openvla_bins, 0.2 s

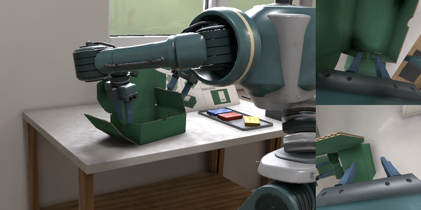R 64 -34 1631, -45 89 9, 64 24 73, 70. L -113 42 1449, 8 93 36, 70 20 -68, 39. Base. Camera 465, 3 -97 -23

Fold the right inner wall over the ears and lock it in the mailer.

121 126 125 151 133 133 163 128 128 128 127 128 127 94 128 128 128
